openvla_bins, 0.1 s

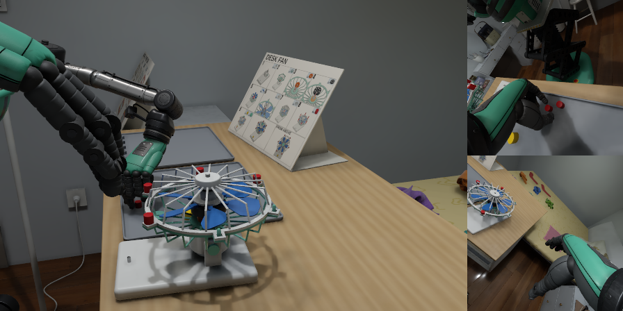R -150 19 299, 1 94 34, 92 -14 37, 96, tips 15 -12 123, 21 106 124, 4 106 125, -13 107 122, -28 104 102. L -212 98 955, 0 94 35, 52 -30 80, 12, tips 15 -28 125, 15 -66 125, 6 -43 74, -10 -40 66, -21 -39 60. Base. Camera 442, -1 -94 -34

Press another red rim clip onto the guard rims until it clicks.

128 128 128 128 128 128 255 128 128 128 128 128 128 128 128 128 128 128 128 128 128 128 128 128 128 128 128 128 31 128 126 128 128 128 128 128 128 128 128 128 128 128 128 128 128 128 128
